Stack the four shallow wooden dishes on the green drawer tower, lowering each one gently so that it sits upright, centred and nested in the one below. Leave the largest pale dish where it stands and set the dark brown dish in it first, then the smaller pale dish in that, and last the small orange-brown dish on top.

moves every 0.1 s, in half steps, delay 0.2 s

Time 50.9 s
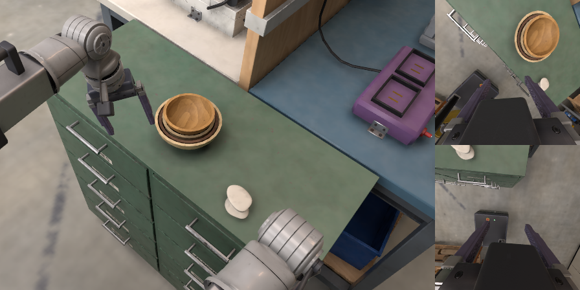C553 R531670298500600500577500436080e514607280 L468668384519598506595480523080e443607360

L499498497
hold
hold
hold
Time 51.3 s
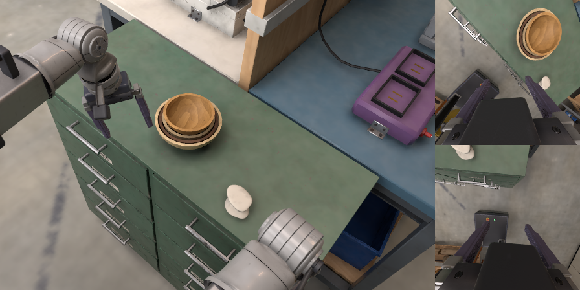C553 R531670298500600500577500436080e514607280 L468668384519598506595481523080e443607359

hold
hold
hold
hold
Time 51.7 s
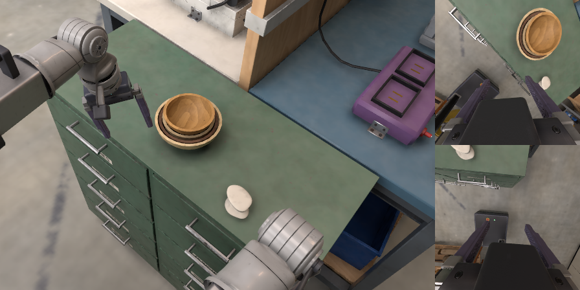C553 R531670298500600500577500436080e514607280 L468668384519598506595481523080e443607359

hold
hold
hold
hold
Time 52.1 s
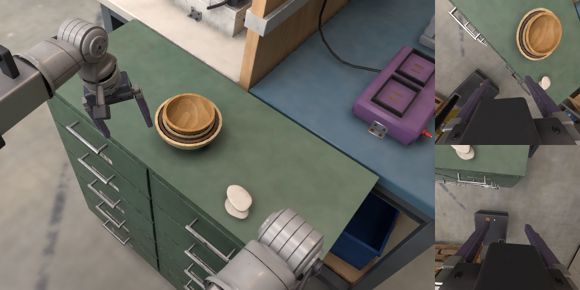C553 R531670298500600500577500436080e514607280 L468668384519598506595481523080e443607359

done
